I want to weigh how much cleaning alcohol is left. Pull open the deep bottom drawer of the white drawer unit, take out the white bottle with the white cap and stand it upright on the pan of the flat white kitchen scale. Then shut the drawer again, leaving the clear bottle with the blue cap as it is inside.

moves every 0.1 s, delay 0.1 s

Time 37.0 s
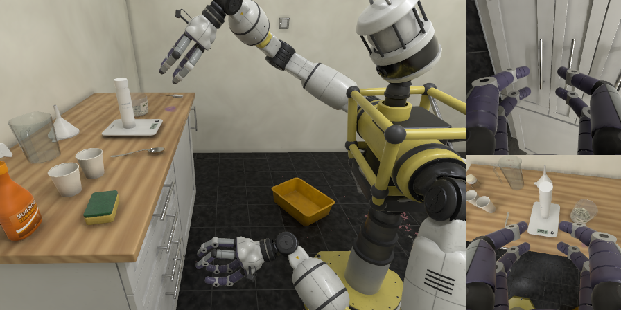C529 R440558527434574489483499598073t530451735i529550735m471548735r471452735e561557613 L475730435406534499466406500065t529545734i529455735m471455734r471545735e617727340

hold
hold
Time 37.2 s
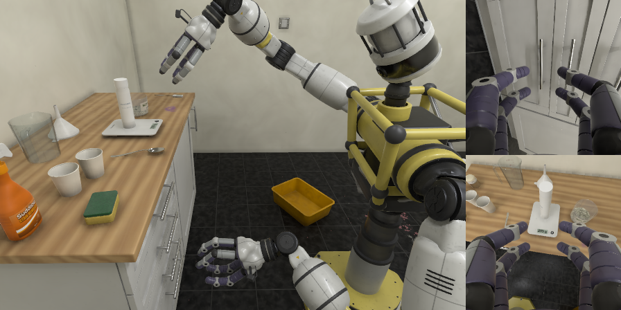C529 R440558527434574489483499598073t530451735i529550735m471548735r471452735e561557613 L475730435406534499466406500065t529545734i529455735m471454734r471545735e618727340

hold
hold
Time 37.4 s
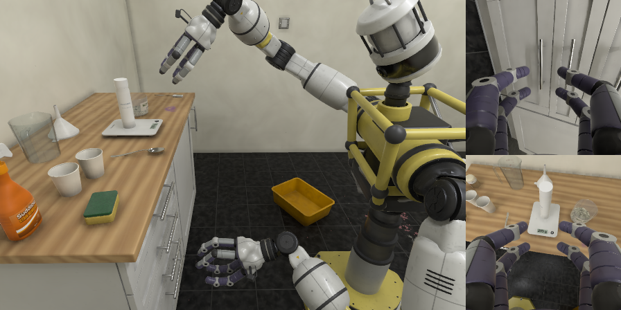C529 R440558527434574489483499599073t530451735i529550735m471548735r471452735e561557613 L475730435406534498466406500065t529545734i529455735m471454734r471545735e618727340

hold
hold
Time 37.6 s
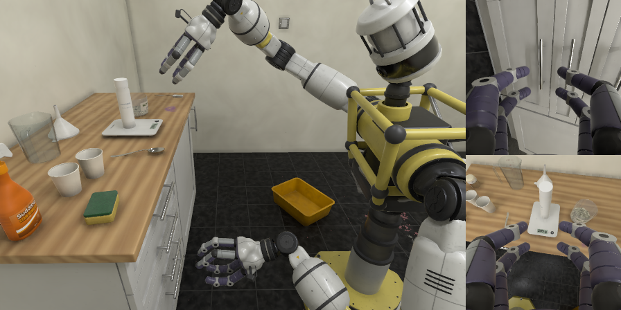C529 R440558527434574489483499599073t530451735i529550735m471548735r471452735e561557613 L475730435406534498466406500065t529545734i529455735m471454734r471545735e618727340

hold
hold
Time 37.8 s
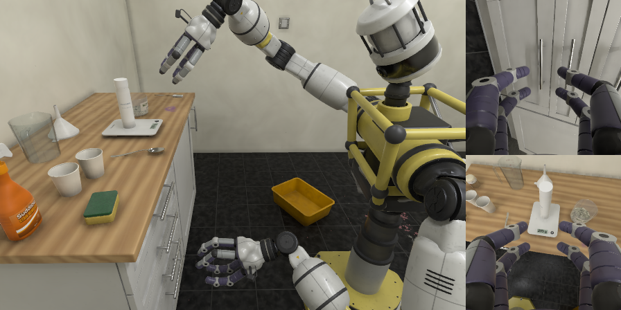C529 R440558527434574489483499599073t530451735i529550735m471548735r471452735e561557613 L475730435406534498466406500065t529545734i529455735m471454734r471545735e618727340

done
